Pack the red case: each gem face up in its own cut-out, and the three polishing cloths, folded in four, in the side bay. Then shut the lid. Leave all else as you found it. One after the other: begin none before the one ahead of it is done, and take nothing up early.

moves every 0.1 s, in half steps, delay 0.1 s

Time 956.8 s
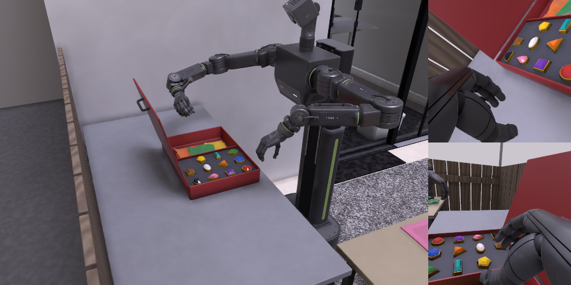C531 R469683633559568457471469410042t512512605i517567605m503567605r490567602l477569592e506658718 L549688538499600500600501500035t512484605i518437605m503437605r489436602l477435592e647641530

R433466557491540467500e511514524
R434466551491540467500e509514518
R433466547491540467500e507514512
R432468540489540466500e505512506
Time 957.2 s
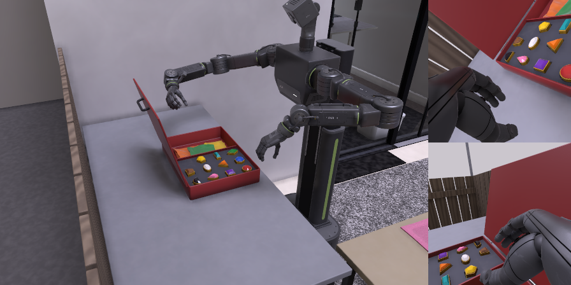C531 R460678639560557444450472418042t512512605i517567605m503567605r490567602l477569592e507659721 L549688538499600500600501500035t512484605i518437605m503437605r489436602l477435592e647641530

R433466534489540466500e501510502
R431464528489540466500
R427462526491540467500
R425462523491540467500e495496486
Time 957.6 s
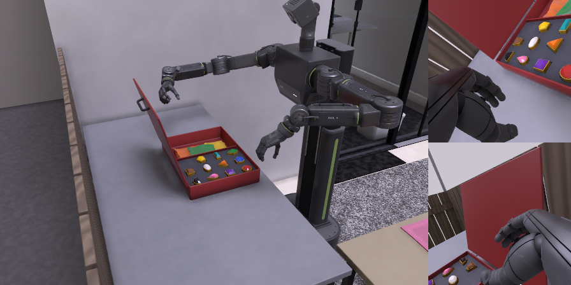C531 R448671645555542427428480434042t512512605i517567605m503567605r490567602l477569592e508661721 L549688538499600500600501500035t512484605i518437605m503437605r489436602l477435592e647641530

R421460521491540467500
R421460518491540467500
R421462514491540467500
R424464509491542467500
